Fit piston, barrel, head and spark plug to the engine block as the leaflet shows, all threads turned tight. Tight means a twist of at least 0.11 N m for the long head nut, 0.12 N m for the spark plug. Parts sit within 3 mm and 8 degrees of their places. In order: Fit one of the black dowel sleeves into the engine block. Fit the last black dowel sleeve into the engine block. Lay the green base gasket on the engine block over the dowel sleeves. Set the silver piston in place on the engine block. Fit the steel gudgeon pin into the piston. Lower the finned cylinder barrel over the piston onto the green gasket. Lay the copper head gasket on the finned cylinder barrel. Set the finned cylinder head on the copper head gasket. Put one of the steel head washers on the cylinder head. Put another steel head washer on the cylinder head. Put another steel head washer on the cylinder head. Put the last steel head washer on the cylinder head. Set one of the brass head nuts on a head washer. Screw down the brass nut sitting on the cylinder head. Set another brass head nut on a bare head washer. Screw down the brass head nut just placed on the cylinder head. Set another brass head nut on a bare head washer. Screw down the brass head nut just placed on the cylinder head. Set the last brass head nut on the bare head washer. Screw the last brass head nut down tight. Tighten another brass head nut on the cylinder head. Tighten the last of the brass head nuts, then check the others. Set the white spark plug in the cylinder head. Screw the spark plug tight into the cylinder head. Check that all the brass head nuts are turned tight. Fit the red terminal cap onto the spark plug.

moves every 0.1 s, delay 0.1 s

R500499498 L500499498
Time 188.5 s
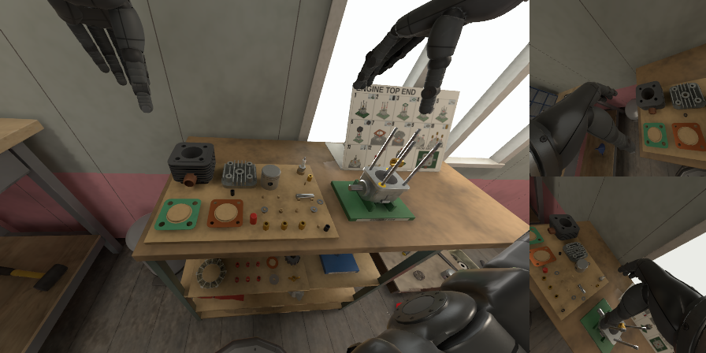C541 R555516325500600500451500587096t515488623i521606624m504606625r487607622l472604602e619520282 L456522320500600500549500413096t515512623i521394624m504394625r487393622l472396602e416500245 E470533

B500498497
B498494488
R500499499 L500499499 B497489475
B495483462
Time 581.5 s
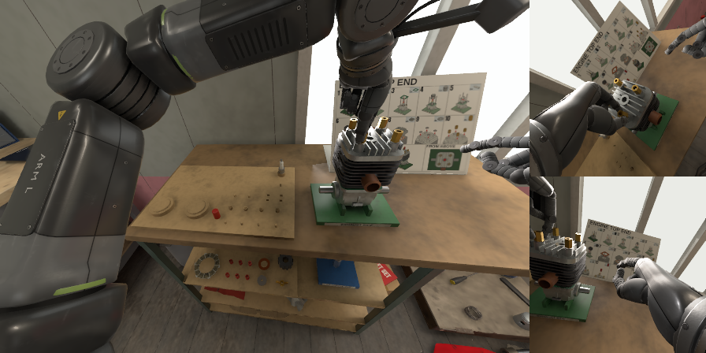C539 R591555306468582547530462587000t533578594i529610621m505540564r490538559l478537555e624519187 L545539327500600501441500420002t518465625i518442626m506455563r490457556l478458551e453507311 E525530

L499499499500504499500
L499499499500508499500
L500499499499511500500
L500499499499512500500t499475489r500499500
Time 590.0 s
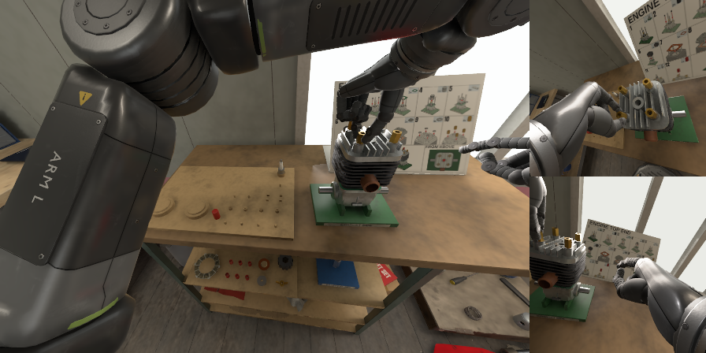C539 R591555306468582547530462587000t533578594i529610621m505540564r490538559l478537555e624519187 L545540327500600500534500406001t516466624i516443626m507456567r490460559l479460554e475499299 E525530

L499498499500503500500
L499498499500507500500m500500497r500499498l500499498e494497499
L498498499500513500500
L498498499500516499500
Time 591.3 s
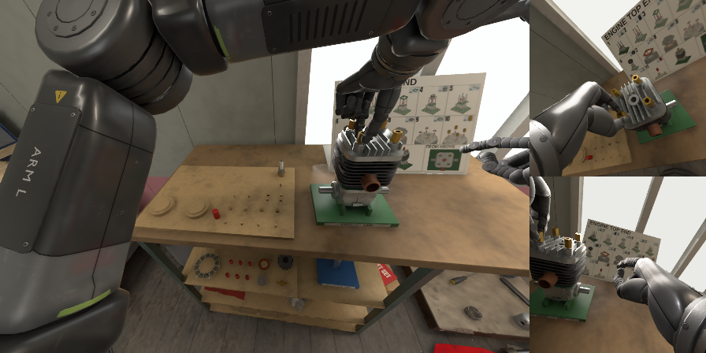C539 R591555306468582547530462587000t533578594i529610621m505540564r490538559l478537555e624519187 L545539327500600501501501400002t519466624i516443626m507455563r490457556l478459551e466499303 E525530

L499498499500508500500
L500499499500507500500
Lt495477491
L499498499
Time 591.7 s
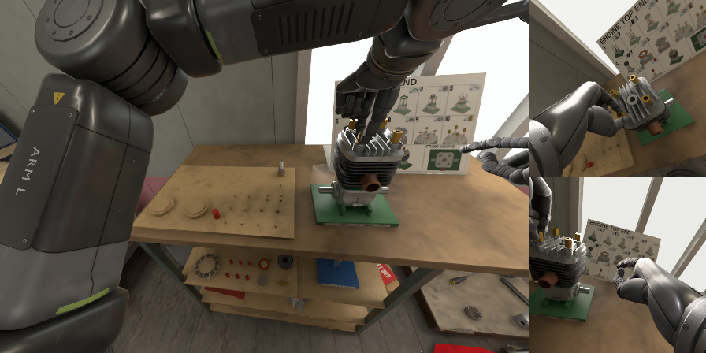C539 R591555306468582547530462587000t533578594i529610621m505540564r490538559l478537555e624519187 L545539327500600501491501400002t519466624i516443626m507455563r490457556l478459551e464500304 E525530

hold
hold
Lt497488496i503514495
Lt501500500i500501500
Lt500501500i500499500
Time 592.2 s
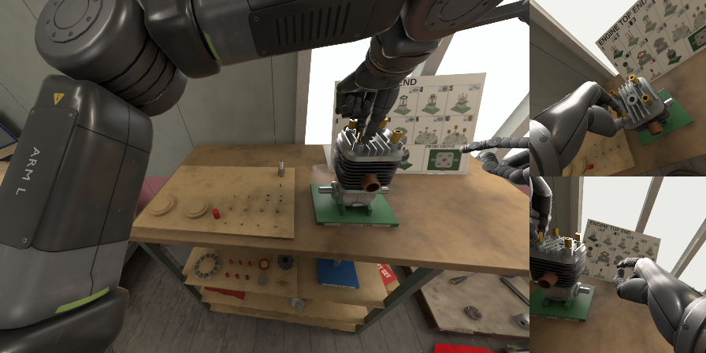C539 R591555306468582547530462587000t533578594i529610621m505540564r490538559l478537555e624519187 L545539327500600501490501400002t519466624i516443626m507455563r490457556l478459551e463500304 E525530

Lt500501500i500499500
Lt499502499i500499499
Lt500503500i500498499
Lt498504500i499495499m500502503r500501504l500501502
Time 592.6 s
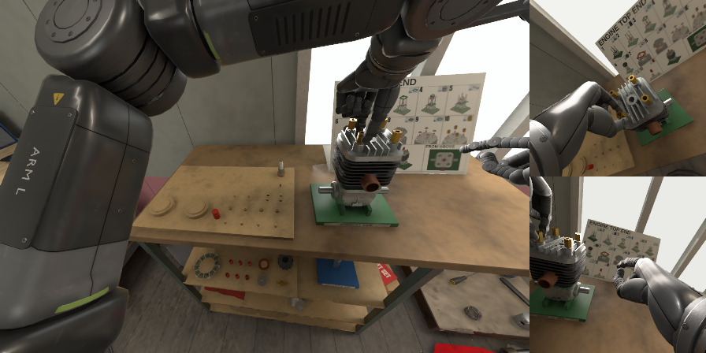C539 R591555306468582547530462587000t533578594i529610621m505540564r490538559l478537555e624519187 L545539327500600501490501401006t519468624i516440626m507455563r490457556l478459551e463500304 E525530

Lt497502500i499495499m500502505r500501503l501502505
Lt497500500i500497500m500501508r500502506l500501504
Lr500501504
L499496500t499499500i500501500m499500504l500500502
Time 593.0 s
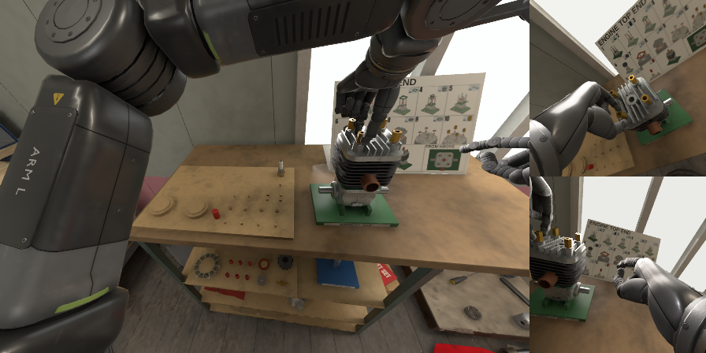C539 R591555306468582547530462587000t533578594i529610621m505540564r490538559l478537555e624519187 L545539327500600501490501401010t516471624i515435625m507457570r490459561l478460556e463500304 E525530

L499490500m499500502r500500502
L498485499t499500500m500500502r500500502
L498485499r500500502l501500502
L498489499m500499502r500500502
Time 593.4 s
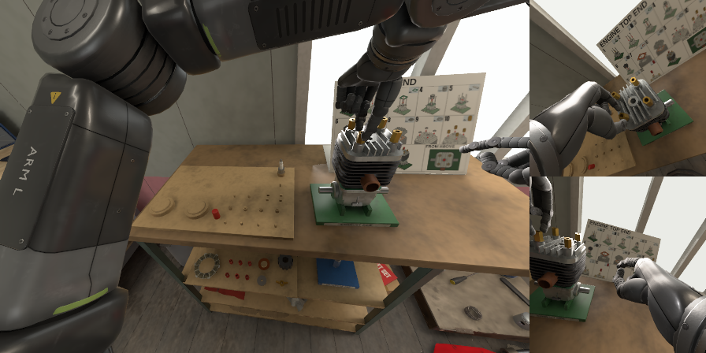C539 R591555306468582547530462587000t533578594i529610621m505540564r490538559l478537555e624519187 L545536327500600500490500401009t515471624i515435625m506457573r490459564l478460557e463499303 E525530

L499494500r500500502
Ll500501501
hold
L498499499
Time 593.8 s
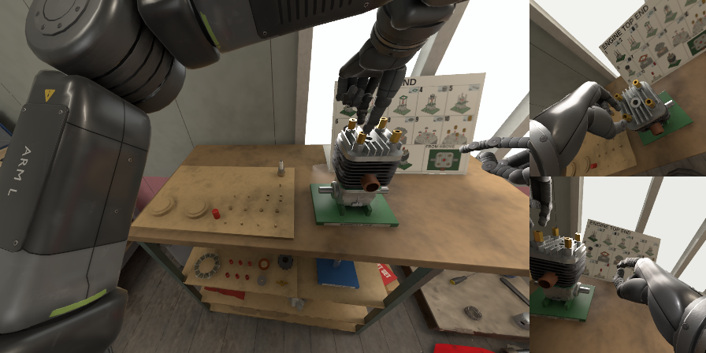C539 R591555306468582547530462587000t533578594i529610621m505540564r490538559l478537555e624519187 L545534327500600501490501401010t515471624i515435625m506456574r490459566l479461559e464498303 E525530

Lt500503500i500498500
L498499499500496500500e504497496
L499501500500490500500e509496494
L499502499500484500500
L499503499500480500500
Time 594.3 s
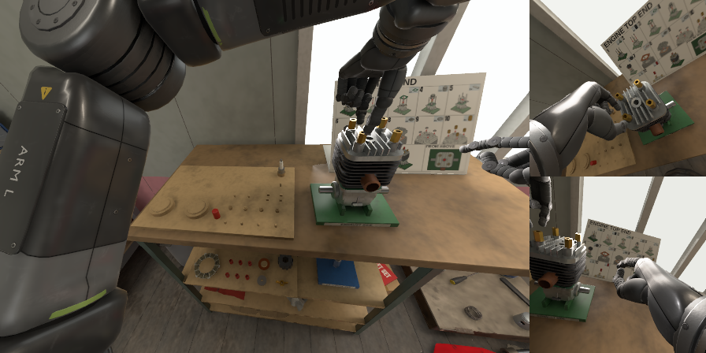C539 R591555306468582547530462587000t533578594i529610621m505540564r490538559l478537555e624519187 L545534327500600500496500400013t515473624i515434625m506456575r490459566l478461560e465498301 E525530

L499503499500480500500
L498503499500483500500
L498508499500489500500
L498513500500495500500
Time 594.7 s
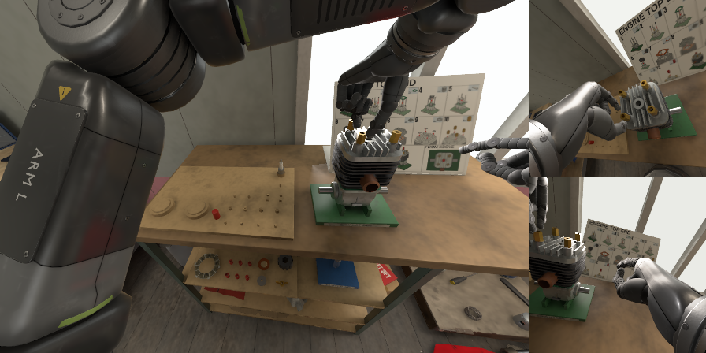C539 R591555306468582547530462587000t533578594i529610621m505540564r490538559l478537555e624519187 L545536327500600500524500403014t515473624i515434625m506456575r490459566l479461560e472498299 E525530

L498510500
L498504500
hold
hold
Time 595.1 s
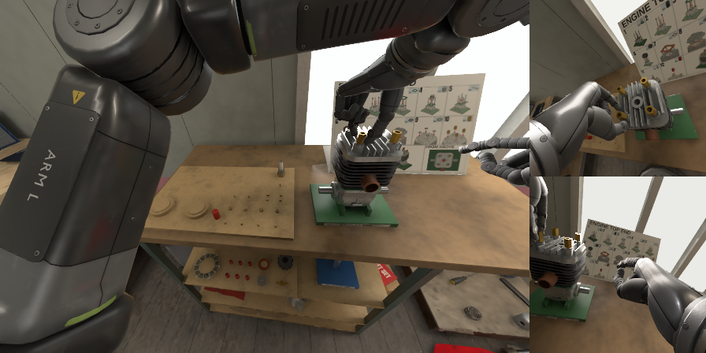C539 R591555306468582547530462587000t533578594i529610621m505540564r490538559l478537555e624519187 L545540327500600500526500403014t515473624i515434625m506456575r490459566l479461560e472499300 E525530

hold
Lt500496500i500503500
hold
Lt500496500i500503500
Lt500497500i500504500
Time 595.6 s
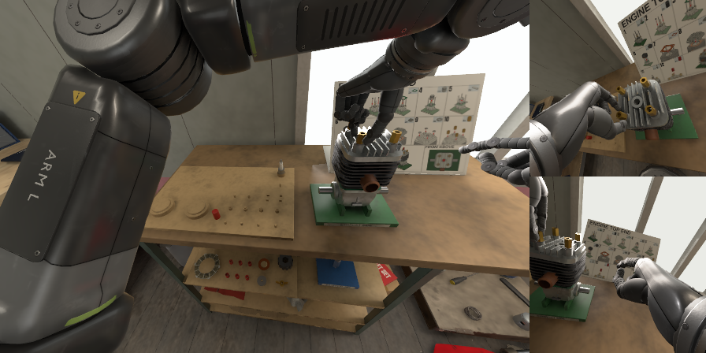C539 R591555306468582547530462587000t533578594i529610621m505540564r490538559l478537555e624519187 L545540327500600500526500403010t515471624i516436625m506456575r490459566l479461560e472499300 E525530

Lt500497500
Lt500497500i500504500
Lt500501500i500504500
Lt500502500i501504500
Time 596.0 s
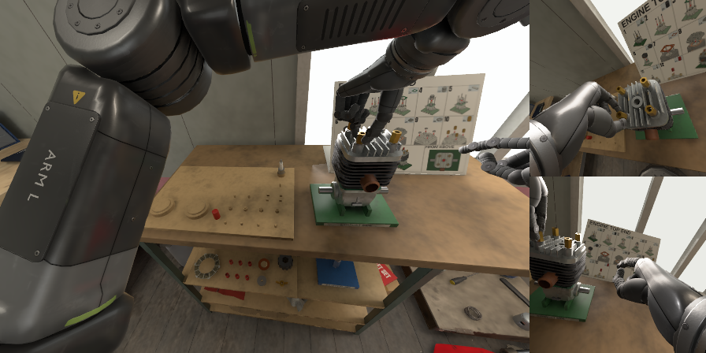C539 R591555306468582547530462587000t533578594i529610621m505540564r490538559l478537555e624519187 L545540327500600500526500403005t515468624i516440625m506456575r490459566l479461560e472499300 E525530

Lt500499500i500501500
Lt501490498i502509497m500500498r500500499l500499499
Lt502480494i503517493m500500497r500500497l501500497
Lt502475490i504523489m500500497l501499497
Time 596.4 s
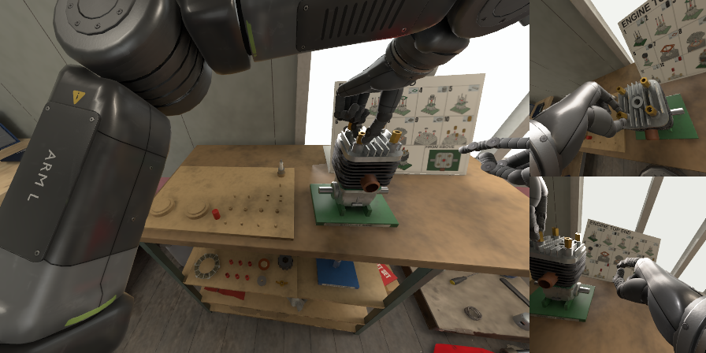C539 R591555306468582547530462587000t533578594i529610621m505540564r490538559l478537555e624519187 L545540327500600500526500403002t516467624i517443625m506456573r490459565l479461558e472499300 E525530

Lm500500497r500500497
Li504523489m500500497r500500497l501500498
Lm500500497l500500498
Lm500500497r500500497l500500498
hold
Lt503476491m500500497r500500497l500499498
L498498499500503500500
